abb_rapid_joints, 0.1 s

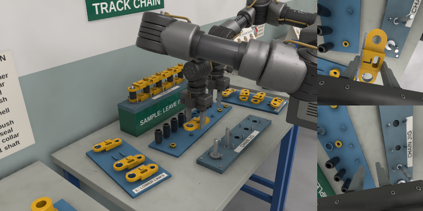R joints 103 1 -112 94 -67 12 90, 496 -20 151, 0 0 -100, -100 -5 0, 28. L joints 106 26 -114 122 -69 3 93, 445 187 157, 1 1 -100, -100 -1 -1, 50. Torso joints 806. Base. Camera -112 947 667, 64 -65 -42, -73 -68 -4
T_ROB_R: MoveAbsJ [103.3,0.7,-112.1,93.6,-67.4,12.1,90.1], vmax, fine, tool0;
T_ROB_R: g_MoveTo 28.0;
T_ROB_L: MoveAbsJ [105.9,26.5,-113.8,121.7,-69.1,2.8,93.5], vmax, fine, tool0;
T_ROB_L: g_MoveTo 49.7;
Set_torso [806.1];
Set_base [0.0,0.0,0.0];

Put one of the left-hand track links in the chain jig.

T_ROB_R: MoveAbsJ [103.6,3.6,-116.3,84.1,-66.3,15.9,78.0], vmax, fine, tool0;
T_ROB_L: MoveAbsJ [104.6,19.2,-111.7,128.6,-68.6,0.9,108.9], vmax, fine, tool0;
T_ROB_L: g_MoveTo 39.8;
Set_torso [804.8];
Set_base [0.2,0.0,0.0];
